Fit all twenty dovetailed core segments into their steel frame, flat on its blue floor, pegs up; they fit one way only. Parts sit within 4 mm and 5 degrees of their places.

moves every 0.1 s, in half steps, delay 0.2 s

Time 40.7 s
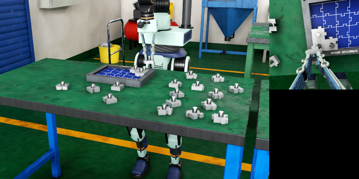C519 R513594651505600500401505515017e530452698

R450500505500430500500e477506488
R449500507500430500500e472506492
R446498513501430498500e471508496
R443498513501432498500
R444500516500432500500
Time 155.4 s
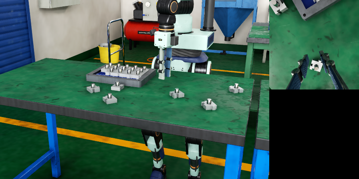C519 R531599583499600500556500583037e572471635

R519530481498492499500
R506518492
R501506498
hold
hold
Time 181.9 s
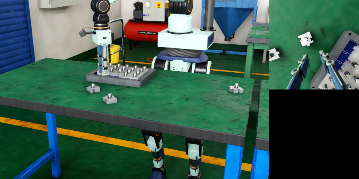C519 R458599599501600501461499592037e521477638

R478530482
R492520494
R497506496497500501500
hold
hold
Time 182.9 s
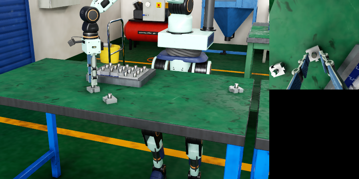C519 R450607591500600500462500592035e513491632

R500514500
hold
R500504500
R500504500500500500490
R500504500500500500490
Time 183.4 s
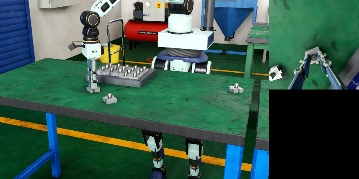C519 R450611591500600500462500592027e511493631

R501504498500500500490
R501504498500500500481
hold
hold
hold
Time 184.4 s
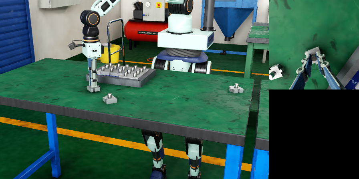C519 R450611591500600500461500592017e512492631

R551438571502456505500
R562466589503452504500
R565486597503452504500
R564496594501454503500
R559508585501460503500
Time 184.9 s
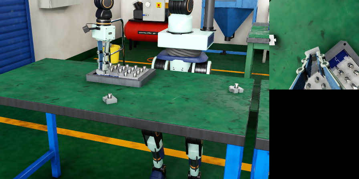C519 R462595609495600499430497572017e522471644

R549518571502468501500
R528526542503482499500
R509528514
R500520500
R499510497500500500500
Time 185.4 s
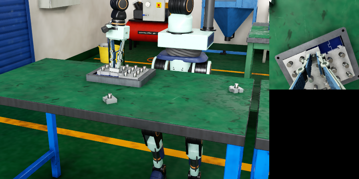C519 R474599626493600497413496549017e526460657

hold
R500500500
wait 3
R500500500
R500502500
R500504500
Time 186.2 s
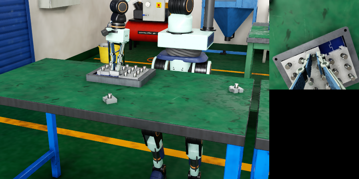C519 R474602626494600498413496549017e524462656

R500504500
R504504502
R507502504
R505506503502500496500
R500508500504500493500
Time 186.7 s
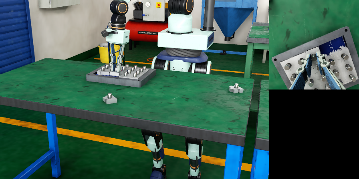C519 R474603626494600497413496549017e524462655

R500510500503500490500e487514486
R500510500502500492500e489512487
R500510500e489512490
R502510501e494508495
R502506501
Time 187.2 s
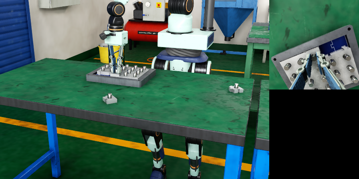C519 R474605626499600499413499549017e521465653

R502504501
R502504501501500498500
hold
hold
R500498500500500500500
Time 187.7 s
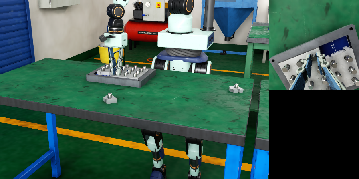C519 R474607626500600500413500549017e520466652

hold
hold
hold
R500500500500500500511
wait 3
R500496500
R502478501
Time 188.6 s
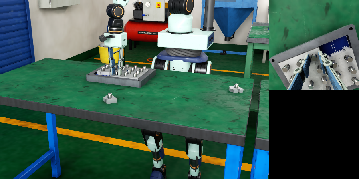C519 R474607626500600500413500549028e520466652

R513462498500498500509
R548462486500492500500
R582472477500484500500
R602486469502480501500
R610496467501480498500
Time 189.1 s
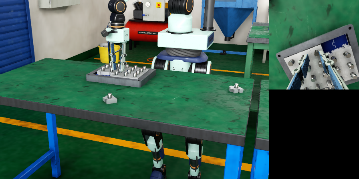C519 R479601625500600499411500546037e525462655

R611500468501478498500
R611500470500478500500
R614500467500476500500
R611500468501476498500
R611500468501474498500
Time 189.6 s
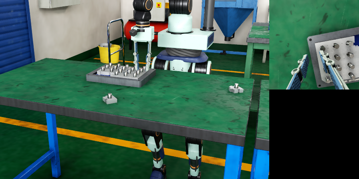C519 R508599617499600500404499527037e540456656

R611500468499474497500
R611500468499474497500
R613500469501474498500
R613500469500474500500
R611500468498474499500
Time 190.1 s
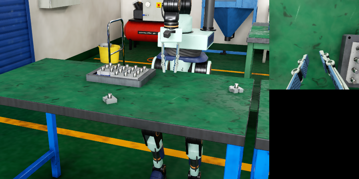C519 R539599608500600500400500503037e553455654

R611500470499474497500
R611500468501474498500
R614500467501476498500
R611500468498476499500e549516483
R611500470498476499500e551520484
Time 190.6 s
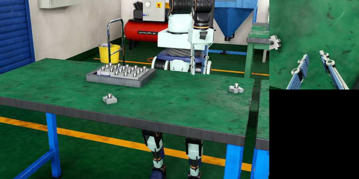C519 R570599599499600500402499478037e565458650

R611502470499480497500
R602506472499482497500
R584514476498484499500
R555524486500488500500
R524528492501494498500
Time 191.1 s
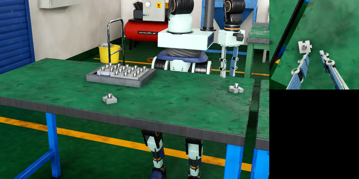C519 R600599590500600500409500459037e578464645

R506518497499498497500
R501506498
hold
hold
R496512498
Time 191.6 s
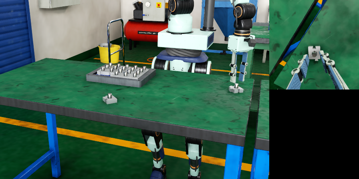C519 R608604588500600500412500453037e583468641

R496524498500500500491
R499532497
R501530498
R500522500
R500512500
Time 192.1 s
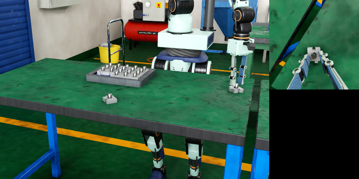C519 R608609588500600500412500453028e583471638

R500506500
hold
R500506500500500500490
R500506500500500500490
R500506500500500500490
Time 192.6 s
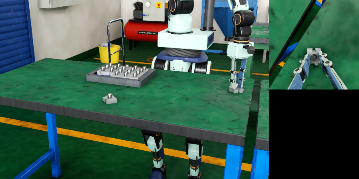C519 R608611588500600500412500453028e584472637

R497506501500500500478
hold
hold
hold
hold
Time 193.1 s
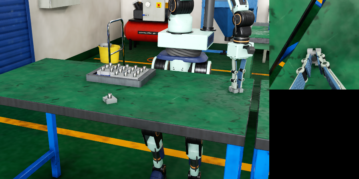C519 R608612588500600500412500453017e584472637

hold
hold
R497482501500502500500
R492454503500508500500
R470428509498520499500
R442420517498530499500
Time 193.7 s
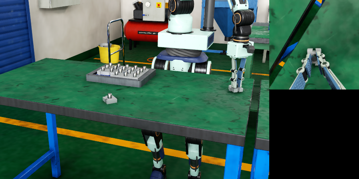C519 R607609588500600500411500454017e584472637

R413438525501538498500
R396466531501542498500
R388488534501544498500
R385494535501548498500
R383498534500550500500
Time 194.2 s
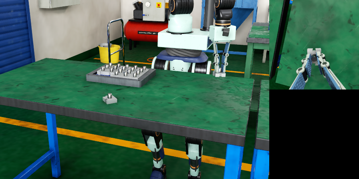C519 R589595593502600498402501482017e573459651

R383500534498550499500
R385498535498552499500
R385498535500554500500
R385498535499554502500
R385500535497554501500
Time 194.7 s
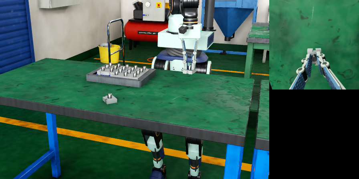C519 R554594604503600496406504534017e561454658

R385498535497552501500
R383498534499552502500
R383498534499554502500
R383500534497554501500e472506490
R383500534497552501500e469510486
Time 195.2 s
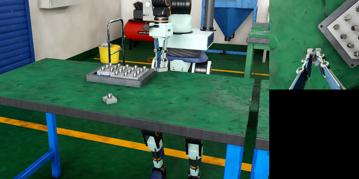C519 R523594613500600493435505576017e551452661

R385498535499550502500e464512488
R385498535498548504500
R385498535498546504500
R385498535499544502500
R386500533499542502500
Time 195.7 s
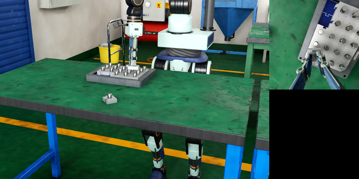C519 R491594623496600492478507597017e541455658

R398508531498536504500
R416516526498530504500
R451522515
R485526503501504503500
R501520498
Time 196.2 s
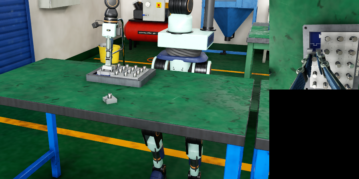C519 R463597631493600493512508599017e527462653

R504510500500500500500
R502502501
hold
hold
hold
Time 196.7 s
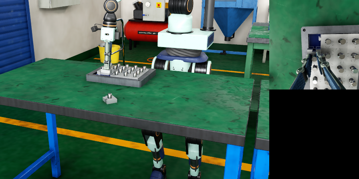C519 R463601631492599494513507599017e524465651

R500500500
R500502500
R500504500
R500506500
R504504502
R507502504
R506504501503500495500
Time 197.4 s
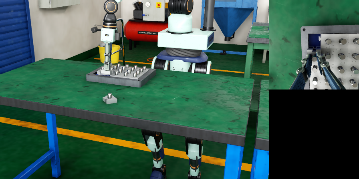C519 R463603631492599494513507599017e523465650

R501506498507500490500
R501510498508500489500
R501510498506500492500
R503510499505500494500
R503510499503500495500
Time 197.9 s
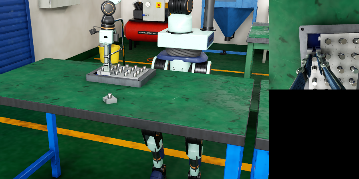C519 R463604631497600498513503599017e522468647

R504510500
R504508500
R504506500
hold
hold
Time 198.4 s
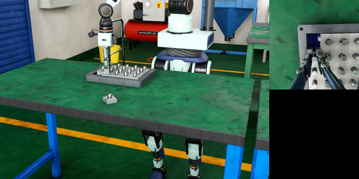C519 R463607631500600500513500599017e520471645

R500498500500500500500
hold
hold
hold
R500500500500500500511
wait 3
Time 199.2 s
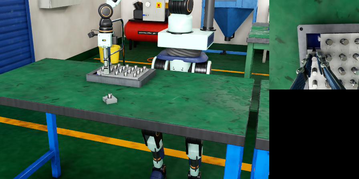C519 R463607631500600500513500599017e520471645

R502496501
R504478502
R505462491500496500509
R507460456500480500500
R508472419501464498500
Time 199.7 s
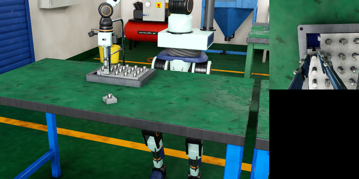C519 R463605631500600500513500599028e521470645

R512486396501454498500
R513496388500450500500
R513500385499446502500
R513500385499442502500
R513500385500442500500
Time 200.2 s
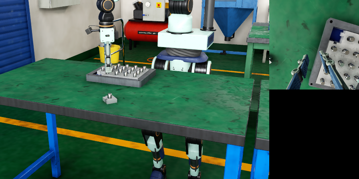C519 R466598609501600500480500598037e525472641

R512500387498444499500
R513500385497444501500
R511502388497448501500
R511508400497456501500
R509516417497464501500
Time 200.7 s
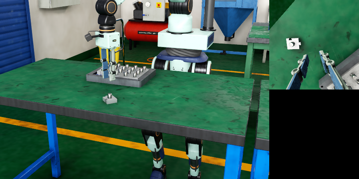C519 R469598577500600501432500573037e523484630

R505524446497474501500
R502528474497484501500
R500518491
hold
hold
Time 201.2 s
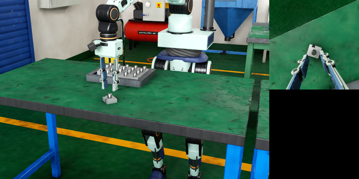C519 R471603559500600500413500549037e520499623

R500498500500500500500
hold
R498508499
R496520500500500500491
R497530501
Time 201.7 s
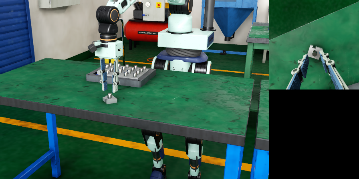C519 R471604558500600500412500548037e520499623

R500534500
R500528500
R498516499
R500508500
hold
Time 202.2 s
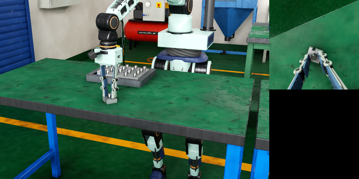C519 R471611558500600500412500548028e519503622

R500504500500500500490
R500504500500500500490
R500504500500500500490
R500504500500500500477
hold
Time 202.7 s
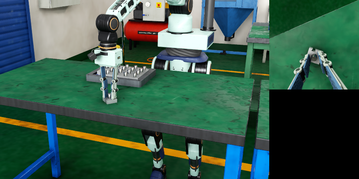C519 R470612558500600500412500548023e519503621

hold
hold
hold
hold
hold
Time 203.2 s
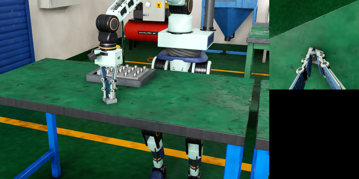C519 R470612558500600500412500548017e519504621

R501480503500506500500
R499454506501516498500
R494428524501536498500
R487422547498556499500
R486440567498566499500
R482464578499570497500
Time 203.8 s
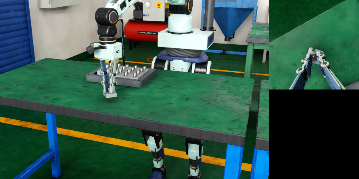C519 R470603561500600500420500560017e520498623

R481486580500570496500
R479492579499570497500
R482496578501570498500
R483498577501568498500
R482498574498568499500
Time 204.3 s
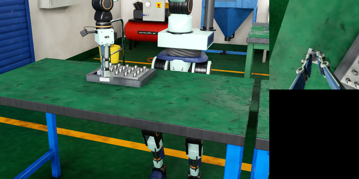C519 R465595581501600497474503597017e523482632

R481498576498570499500
R483498577500570500500
R481498576500568500500
R480498578499568502500
R480498582497570501500e509488509
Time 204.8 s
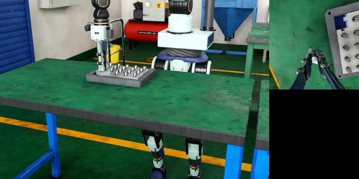C519 R460595602500600495540504591017e525474638

R481498585498570499500e505490507
R479498588500570500500
R478506586502564501500
R484516575501554503500
R490526545499532502500
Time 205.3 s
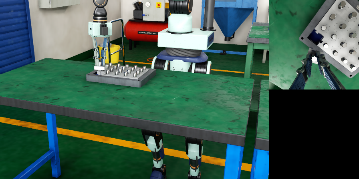C519 R454594625496600495588506547017e526471641

R497528514500510500500
R499522502
R501510498
hold
hold
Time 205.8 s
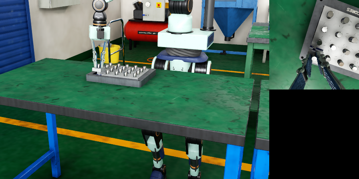C519 R452601635494600496597507522017e522473641

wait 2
R498500499
R499502497
R501506498
R500506500
R504502502
